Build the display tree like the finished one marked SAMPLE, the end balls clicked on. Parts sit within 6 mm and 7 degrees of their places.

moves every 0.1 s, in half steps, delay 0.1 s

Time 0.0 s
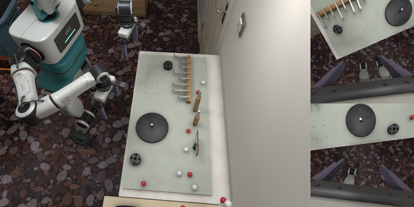C560 R442754397500600500466500406128e379697358 L465739475500600500466500406128e461684549

hold
B500500496
B501500487
B502500475
L500500497 B503500462
R498500499 B503500451
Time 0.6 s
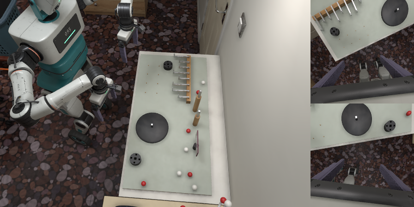C560 R438754392500600500461500408128e374697357 L465739469500600500461500408128e464684545

R497500497 B504500442
L498500499 B505500435
B505499429
B505499426
B505500425
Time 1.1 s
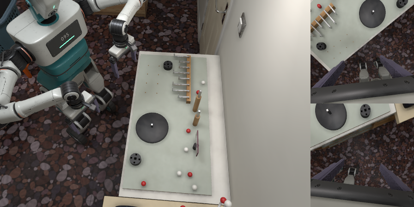C560 R411754372500600500437500422128e338697356 L457739439500600500437500422128e478684510

B505500427
B504500431
B504500437
B504500444
B504499454
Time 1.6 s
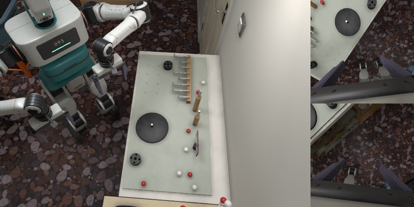C560 R384754362500600500421500439128e312697362 L445739415500600500421500439128e481684483

B502499465
L502500501 B501500477
R502500501 B501500490
R504500501 L503500503 B505500499
B515500501
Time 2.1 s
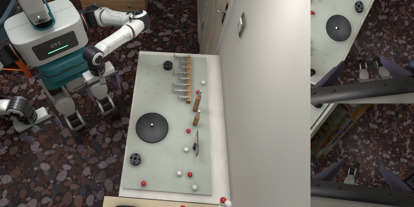C560 R372754359500600500415500447128e298697368 L438739407500600500415500447128e481684467

B527500501
B538500500
B548500500
B556500501
B560500501
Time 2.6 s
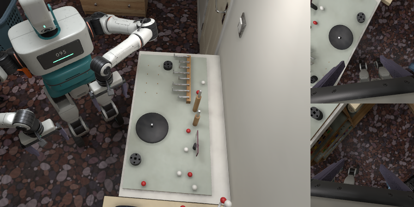C560 R385754340500600500415500447128e311697348 L451739388500600500416500446128e493684449

B562500501
B562500501
B560500500
B555500500
B548500501
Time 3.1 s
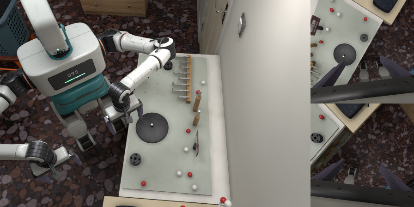C560 R402754314500600500416500446128e326697324 L468739362500600500416500446128e508684426

B539500501
B529500500
B517500500
B505500501
B500500507
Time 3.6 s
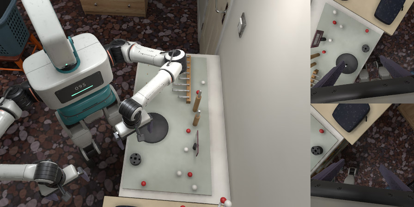C560 R411754299500600500416500446128e337697308 L477739348500600500416500446128e519684409

B500500516
B502501526
R504500498 B503501536
L503500503 B504500545
B504500553
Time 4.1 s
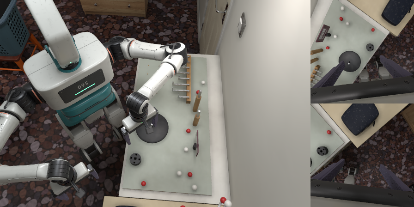C560 R424754301500600500421500439128e347697303 L484739355500600500421500438128e520684418

B504500560
R502500501 B505500566
B505500571
B505500575
R502500501 B505500577
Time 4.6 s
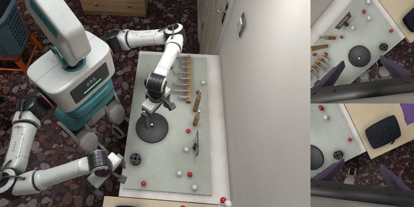C560 R455754309500600500439500421128e379697292 L501739377500600500439500421128e520684446

B505501578
B505501578
B505500577
B505500574
B505500570
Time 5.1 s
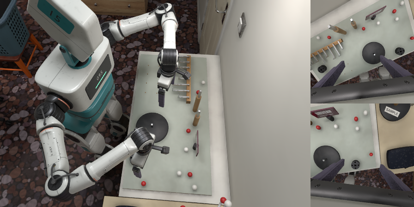C560 R489754330500600500465500406128e422697291 L512739408500600500465500406128e510684479

B505500564
B504500558
R500500497 B503501551
B503501542
R498500499 B503500533
